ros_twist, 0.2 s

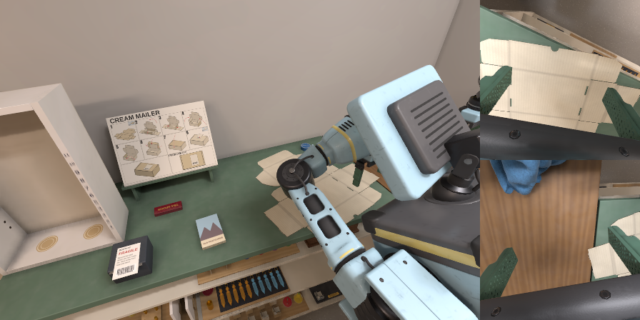R 282 -418 274, 1 2 -100, 1 100 2, 110. L 359 -68 222, 0 0 -100, 0 100 0, 110. Base. Camera 8 561 753, 74 -34 -58, -47 -88 -8

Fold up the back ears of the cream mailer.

right_twist: {linear: {x: 0.033, y: -0.025, z: -0.030}, angular: {x: 0.22, y: -0.06, z: -0.07}}
right_gripper: {position: 0.110}
left_twist: {linear: {x: 0.000, y: 0.000, z: 0.000}, angular: {x: 0.00, y: 0.00, z: 0.00}}
left_gripper: {position: 0.110}
cmd_vel: {linear: {x: 0.000, y: 0.000}, angular: {z: 0.00}}
